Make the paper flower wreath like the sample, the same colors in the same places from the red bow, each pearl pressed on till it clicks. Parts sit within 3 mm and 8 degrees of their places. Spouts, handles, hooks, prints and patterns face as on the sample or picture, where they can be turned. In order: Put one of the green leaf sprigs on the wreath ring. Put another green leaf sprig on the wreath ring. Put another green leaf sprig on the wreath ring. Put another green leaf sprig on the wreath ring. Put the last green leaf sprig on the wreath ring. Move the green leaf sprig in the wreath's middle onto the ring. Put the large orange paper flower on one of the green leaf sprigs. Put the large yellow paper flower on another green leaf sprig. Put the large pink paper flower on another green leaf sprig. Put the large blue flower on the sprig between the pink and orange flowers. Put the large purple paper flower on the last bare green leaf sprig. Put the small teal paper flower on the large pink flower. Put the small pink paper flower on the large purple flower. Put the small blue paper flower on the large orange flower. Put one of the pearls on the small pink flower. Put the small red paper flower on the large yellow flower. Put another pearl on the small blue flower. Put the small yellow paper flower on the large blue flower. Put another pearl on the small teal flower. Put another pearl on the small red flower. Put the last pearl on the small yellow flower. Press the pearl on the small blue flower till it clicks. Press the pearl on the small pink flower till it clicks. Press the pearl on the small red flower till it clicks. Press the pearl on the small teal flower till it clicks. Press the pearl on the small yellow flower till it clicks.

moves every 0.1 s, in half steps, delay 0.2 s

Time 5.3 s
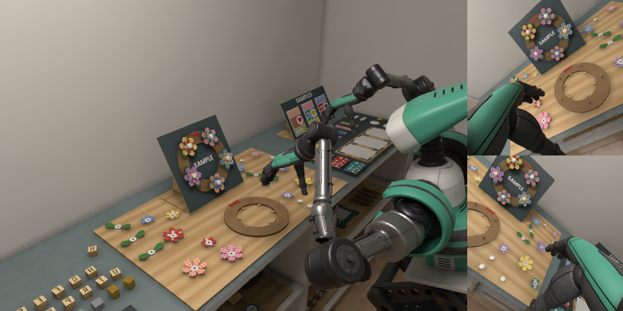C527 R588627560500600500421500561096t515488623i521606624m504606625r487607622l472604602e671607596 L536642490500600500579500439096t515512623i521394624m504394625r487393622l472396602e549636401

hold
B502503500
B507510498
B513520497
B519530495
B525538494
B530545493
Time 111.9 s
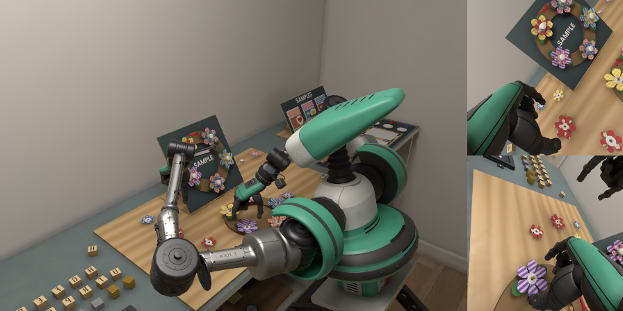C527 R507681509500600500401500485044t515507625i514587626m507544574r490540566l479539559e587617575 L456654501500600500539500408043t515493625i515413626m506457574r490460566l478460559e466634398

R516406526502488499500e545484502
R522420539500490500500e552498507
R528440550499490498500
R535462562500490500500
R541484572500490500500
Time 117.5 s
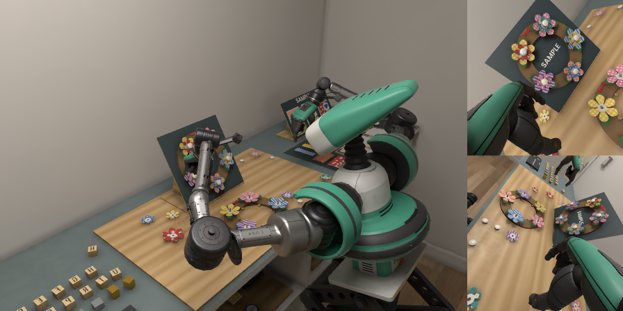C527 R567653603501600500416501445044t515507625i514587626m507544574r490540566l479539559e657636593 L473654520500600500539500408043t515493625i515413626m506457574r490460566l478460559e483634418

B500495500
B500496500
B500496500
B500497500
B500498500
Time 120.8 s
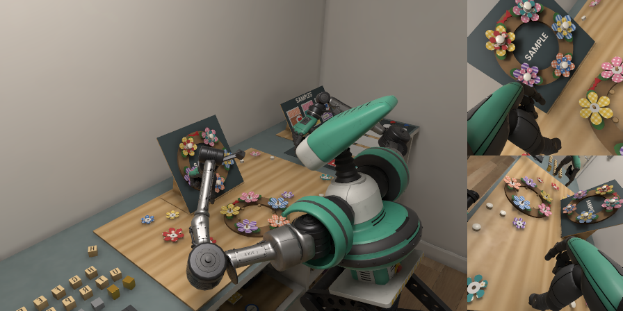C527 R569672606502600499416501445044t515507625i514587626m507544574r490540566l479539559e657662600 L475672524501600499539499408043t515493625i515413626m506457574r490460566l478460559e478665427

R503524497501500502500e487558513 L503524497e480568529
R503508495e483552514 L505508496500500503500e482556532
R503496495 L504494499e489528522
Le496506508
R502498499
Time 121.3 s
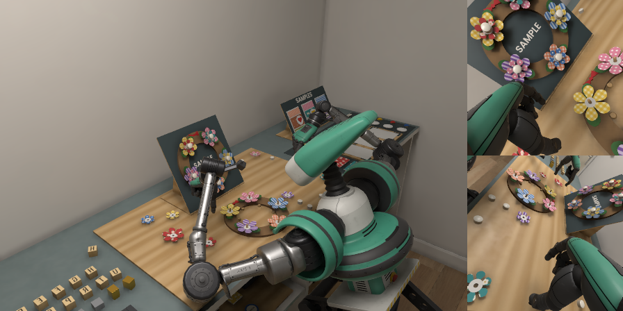C527 R569678606501600500416500446044t515507625i514587626m507544574r490540566l479539559e653676602 L475678524500600500539500408043t515493625i515413626m506457574r490460566l478460559e474680434

hold
hold
R500496500 L502496499
R503482497501500502500e500488497 L502482496501500502500e504490499
R503468497e501474494 L502468496e510476497
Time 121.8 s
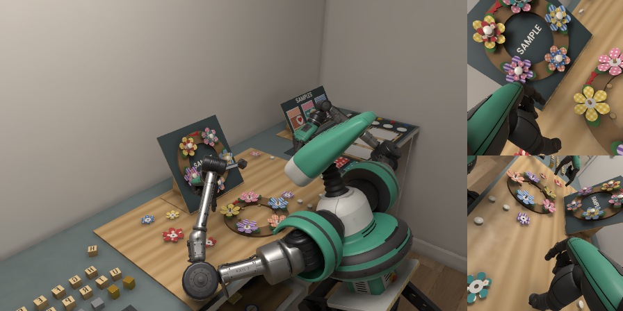C527 R569677606501600500416500446044t515507625i514587626m507544574r490540566l479539559e653676603 L475678523500600499539500408043t515493625i515413626m506457574r490460566l478460559e474681435

R505456496503500500500e498462494 L503456497e515460496
R503450497e492462496 L504450499e514454499
R500444500e486464499 L502444499500500500500e513452503
R500448500500500500500e486466499 L500448500e513456503
R500456500e493464495 L498456501e513458497
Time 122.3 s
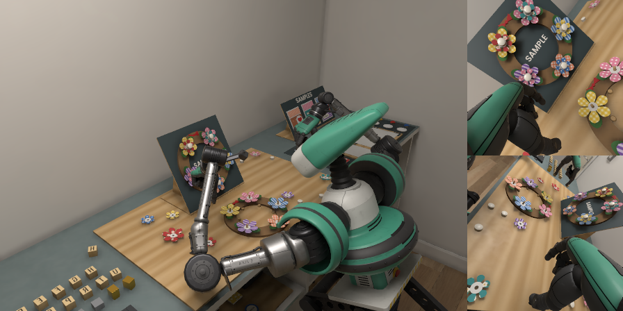C527 R570667605500600501416500445044t515507625i514587626m507544574r490540566l479539559e652669602 L476667523499600500539501408043t515493625i515413626m506457574r490460566l478460559e476672435

R500460500e496462493 L500460500e513458494
R500460500e496462493 L500462500e513458494
R500464500e498462491 L500464500e515460493
R498462501e498460491 L500462500e513458494
R498460501e496462493 L500460500e513458497
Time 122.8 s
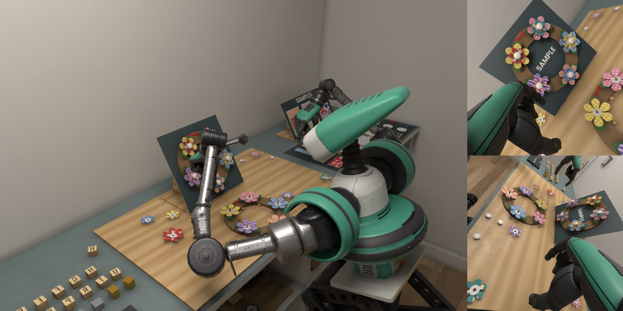C527 R570653605500600501416500445044t515507625i514587626m507544574r490540566l479539559e649657600 L476653523499600500539501408043t515493625i515413626m506457574r490460566l478460559e480658435

R500462500e494464492 L498462501e512460498
R500464500e494466492 L498464501e512462498
R498466501e494466492 L498466501e512464498
R498466501e494466492 L498468501e513466500
R498470501499500498500e495466491 L498470501e513466500
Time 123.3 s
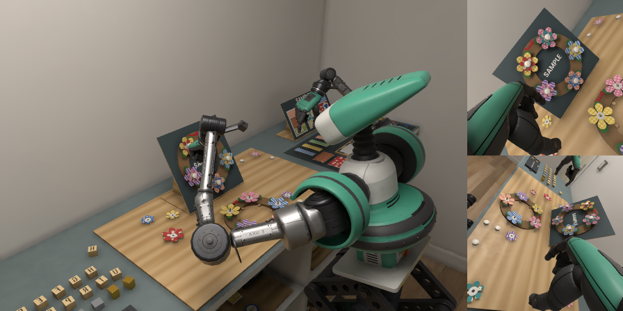C527 R570643605500600501416500445044t515507625i514587626m507544574r490540566l479539559e647647598 L476643523499600500539501408043t515493625i515413626m506457574r490460566l478460559e484647434

R498478501e497472490 L498478501499500498500e513470497
Re495488494 Le508486501
hold
R498502501 L498504501
hold
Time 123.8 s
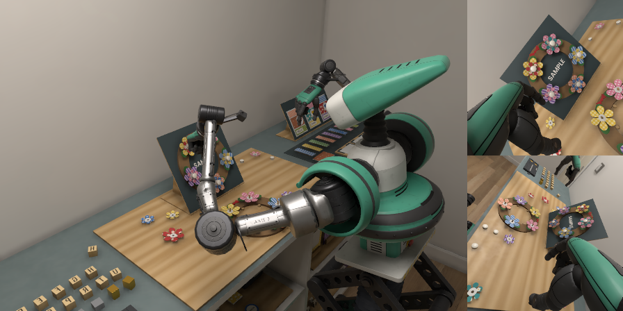C527 R570638606501600500416501445044t515507625i514587626m507544574r490540566l479539559e646641596 L476638523500600500539500408043t515493625i515413626m506457574r490460566l478460559e486641434

hold
hold
B497497500
B489491501
B482485502
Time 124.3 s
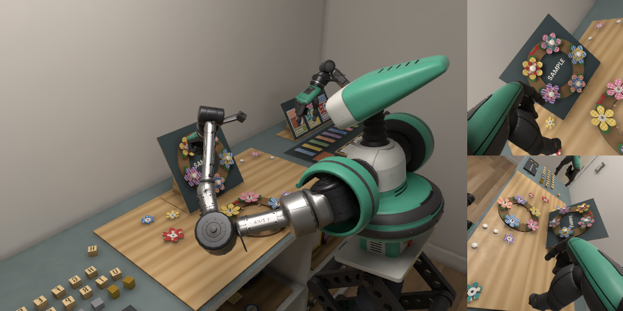C527 R569638606501600500416501445044t515507625i514587626m507544574r490540566l479539559e646641596 L475638523500600500539500408043t515493625i515413626m506457574r490460566l478460559e486641434

B481483502
B487488501
hold
hold
hold
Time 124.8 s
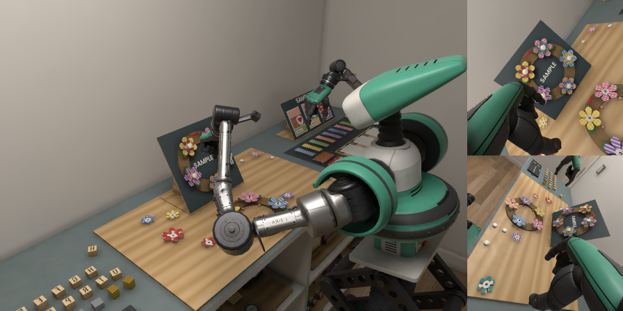C527 R580637606500600500416500445044t515507625i514587626m507544574r490540566l479539559e656641597 L487637523499600500539500408043t515493625i515413626m506457574r490460566l478460559e496641434

hold
hold
R507498499
hold
hold
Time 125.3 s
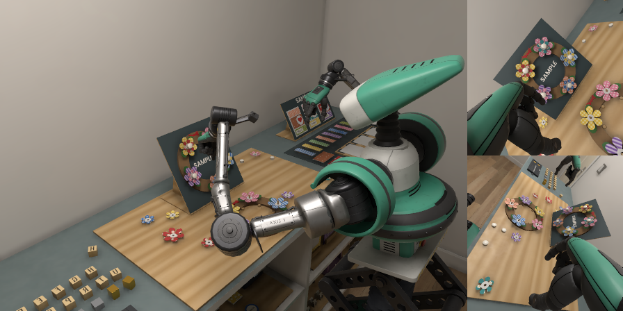C527 R578637606501600500417501445044t515507625i514587626m507544574r490540566l479539559e655641597 L485638523500600500539500408043t515493625i515413626m506457574r490460566l478460559e496641433

hold
hold
R503504500 L503504500
R500518500e491524502 L500518500e498524507
R497536503499500498500e485548507 L497536503499500498500e493548513
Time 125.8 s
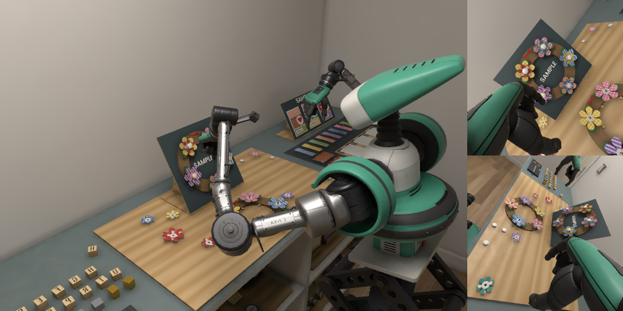C527 R578638606501600500417501445044t515507625i514587626m507544574r490540566l479539559e656642596 L485638523500600500539500408043t515493625i515413626m506457574r490460566l478460559e496642433

R495550504e486562509 L495552504e490562516
R497554503e492564506 L497556503e490564510
R500550500e495560507 L501550502e491560508
R502544499e494554508 L503542497500500500500e489554509
R500536497e492550509 L502536499e487550513
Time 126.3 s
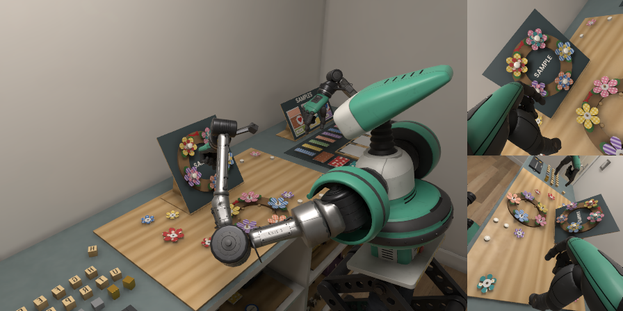C527 R578649606501600500417501445044t515507625i514587626m507544574r490540566l479539559e653654598 L484649523501600499539499408043t515493625i515413626m506457574r490460566l478460559e495654436

R500538497e492550509 L500536500e487550513
R502536499e492550509 L500536500e486550511
R502532499e492548512 L503532497e484548513
R503520497e486544514 L503520497501500502500e482544520
R505504496501500502500e488526510 L503504497e487526516
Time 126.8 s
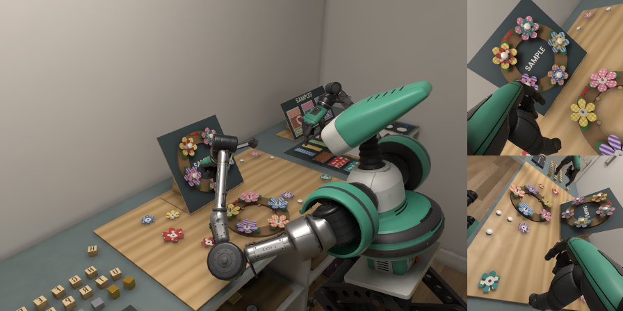C527 R578660606501600500416501445044t515507625i514587626m507544574r490540566l479539559e652668600 L484661523501600499539499408043t515493625i515413626m506457574r490460566l478460559e492669438

L503494497
hold
hold
hold
R500506500500498500500 L492506496500502500500
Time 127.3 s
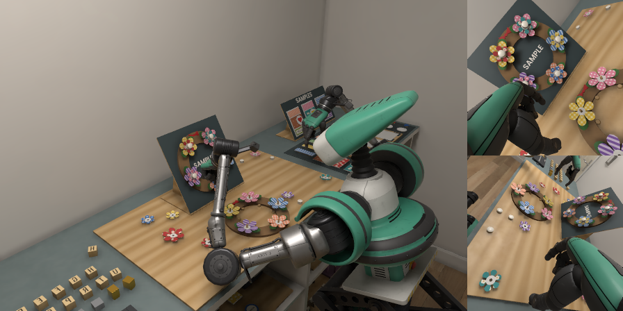C527 R578662606500600501417500445044t515507625i514587626m507544574r490540566l479539559e650674602 L485662523500600500539500408043t515493625i515413626m506457574r490460566l478460559e489674441

R503510497500494500500e514494499 L483508488500506500500e503494472
R506514495500488500500e526486497 L471510477500512500500e505486452
R508518491500482500500e527484496 L457514466500518500500
R511524488498476501500e531488493 L441522456500524500500
R513532487497472500500e528490493 L429528447500530500500
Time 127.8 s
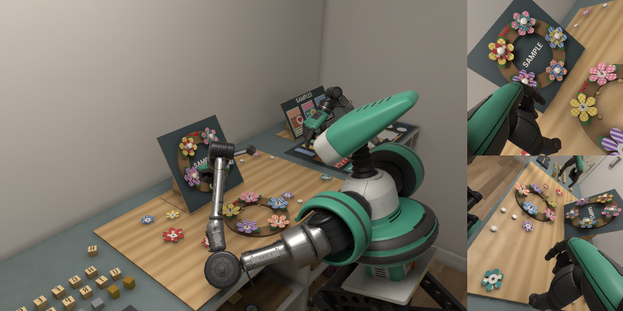C527 R579665605500600501420500440044t515507625i514587626m507544574r490540566l479539559e654672601 L480665519500600500533500406043t515493625i515413626m506457574r490460566l478460559e490673433

R514536486497468500500e526488494 L425534445500532500500
R514534486498466501500e523486494 L426534447500530500500
R516534487498468501500e519488495 L439534454500526500500
R516534487500468500500e512496496 L454530465500522500500
R514536486500466500500e503506497 L472528479498516501500
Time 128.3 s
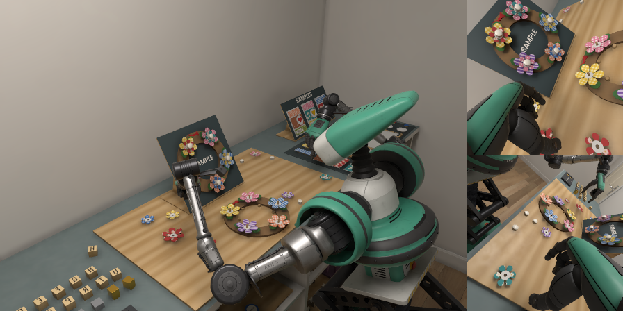C527 R583673601499600499441499420044t515507625i514587626m507544574r490540566l479539559e661669600 L461673505500600500507500400043t515493625i515413626m506457574r490460566l478460559e494674423

R514536486497466500500e503502497 L487520490498508501500
R516534487497468500500e506496498
R514532489500470500500e502502499 L500502500
R510528490500474500500e497506500 L500500500500500500500
R506522492499480498500e498500501
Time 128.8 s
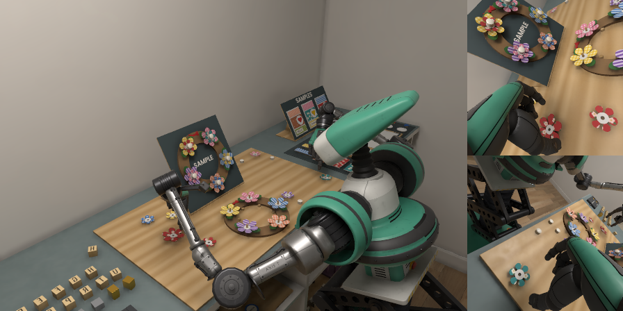C527 R586682598499600498465498406044t515507625i514587626m507544574r490540566l479539559e662669599 L456678502500600500497500400043t515493625i515413626m506457574r490460566l478460559e495675423

R505514496499488498500e503492500 L500500500
R503508497500492500500e503492500
R502502499
R502502499
hold
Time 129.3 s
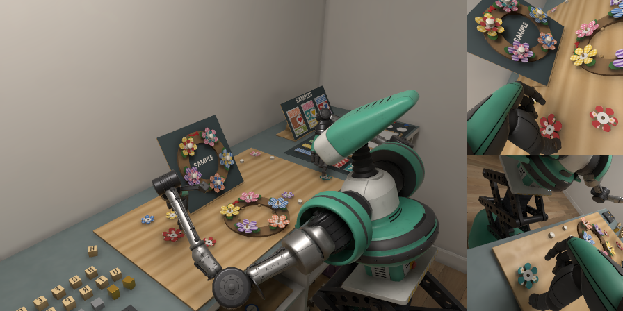C527 R588687596500600498482498402044t515507625i514587626m507544574r490540566l479539559e663668599 L456678502500600500497500400043t515493625i515413626m506457574r490460566l478460559e495675423

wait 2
Rt500498500i500503500
Rt500492500i500509500
Rt500486499i500515499
Rt500484498i501515498
Rt500488498
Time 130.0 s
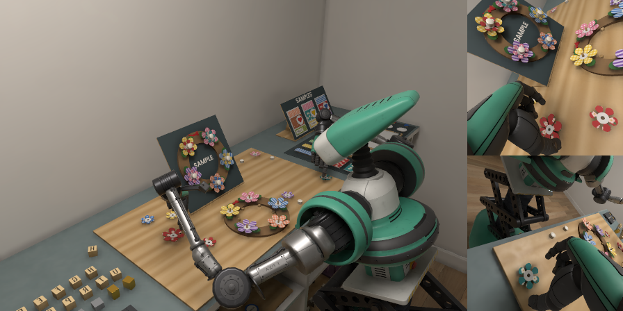C527 R588688596500600498482498402055t515500625i514596626m507544574r490540566l479539559e663668599 L456678502500600500497500400043t515493625i515413626m506457574r490460566l478460559e495675423

hold
hold
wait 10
R502502499t500511502i499495502
R502504499t500516501i499489501
R503506500t500516498i500489501
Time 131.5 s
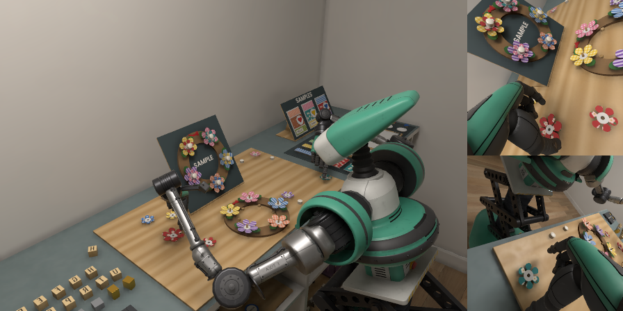C527 R588688596500600498482498402070t515489623i515604624m507544574r490540566l479539559e663668599 L456678502500600500497500400043t515493625i515413626m506457574r490460566l478460559e495675423

R504506499t500512493i500488497
R504506499t500511485i500488489
R503506500t501510485i501486483
R502506499t501506496i501495496
R503506497t500501500i500498497m500500499r500501498l500500499
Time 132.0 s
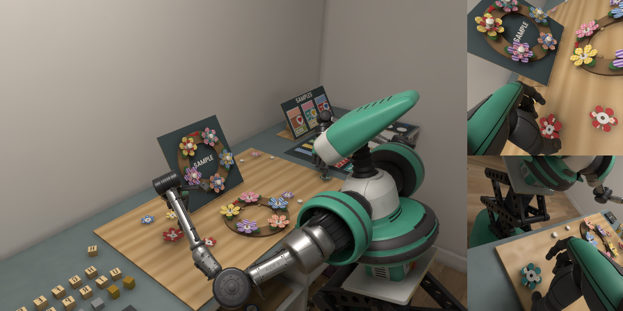C527 R589690596500600498482498402035t515513612i515582615m507544574r490540566l479539559e664667598 L456678502500600500497500400043t515493625i515413626m506457574r490460566l478460559e495675423

R504506499t500501497i500498495m500500501r500500501l500500501
R504506499t499500498i500498497m500499500r500501500l501500500
R502506499m500500499r500500499l500500499
R502506499t500501498i500500498m499500500r500500501l500500501
R503506500t500501499i500499498r500499500l500500499
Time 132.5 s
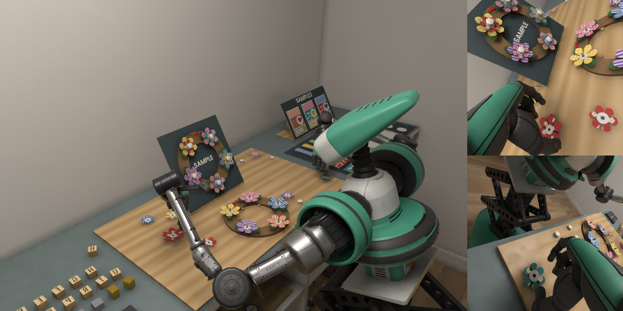C527 R590692596500600498482498402031t515515609i515579611m507543574r490541565l479539559e666666598 L456678502500600500497500400043t515493625i515413626m506457574r490460566l478460559e495675423

R504506499m500500499r500500499
R504506499t500501500m500500498l500500498
R503506497t501500500m500500501r500500501l500500501
R502506499i500499499m501500500r500501500l501500500
R500506500m500500499r500500499l500500499
